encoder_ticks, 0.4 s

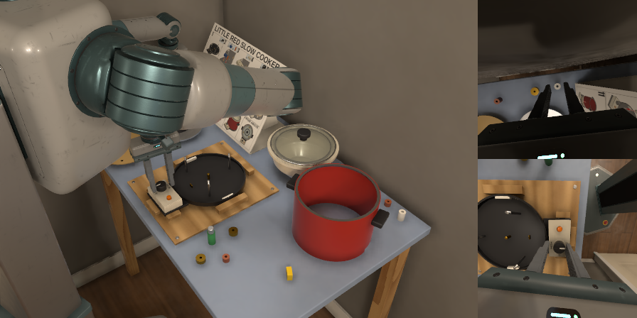R joints 64 2 -113 107 -123 78 52, 345 84 67, 1 -1 -100, -89 45 -1, 42. L joints 55 26 -54 42 48 -77 82, 746 415 62, 4 13 -99, 95 -33 0, 33. Torso joints 884. Base. Camera -306 -674 961, 62 46 -64, 58 -81 -2
2772,2065,761,3265,645,2940,2634,42,2672,2349,1429,2530,2594,1171,2983,33,884,0,0,2048

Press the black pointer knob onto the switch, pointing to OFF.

2770,2071,762,3272,645,2932,2629,42,2672,2349,1429,2529,2594,1171,2983,33,884,0,0,2048
